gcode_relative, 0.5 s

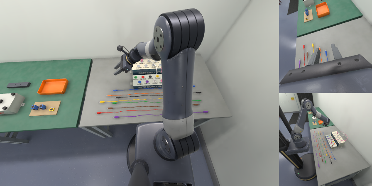R 476 325 206, -6 74 -67, 100 9 1, 40. Base. Camera 5 157 739, 50 1 -87, 3 -100 0

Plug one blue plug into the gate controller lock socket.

G91 G1 X1.3 Y-0.4 Z-0.5
M100 (base) -24.8 10.0 0.0
